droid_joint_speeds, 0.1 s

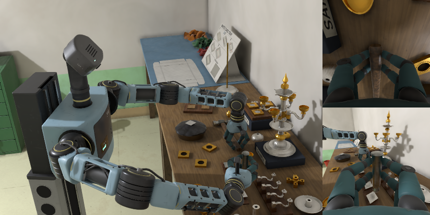R joints 97 35 -125 73 -140 -48 -37, 615 -41 185, 26 96 -4, 97 -26 3, 14, tips 19 -14 131, 19 17 130, -19 16 130, -19 -15 130. L joints 73 36 -71 51 71 -89 29, 603 344 16, -1 5 -100, -96 -28 0, 19, tips 18 16 130, 19 -19 130, -19 -18 131, -19 17 130. Torso joints 587. Base. Camera 529 -1170 967, -15 88 -45, 99 13 -6

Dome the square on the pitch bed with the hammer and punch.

[0.00, 0.01, 0.00, 0.02, 0.00, 0.00, -0.01, 1.00, 0.000, 0.000, 0.000, 0.000, 0.000, 0.000, 0.000, 0.000, 0.000, 0.000, 0.000, 0.000, 0.20, 0.05, 0.08, 0.13, 0.01, -0.28, 0.05, 0.97, 0.000, 0.000, 0.000, 0.000, 0.000, 0.000, 0.000, 0.000, 0.000, 0.000, 0.000, 0.000, 0.000, 0.000, 0.000, 0.00]
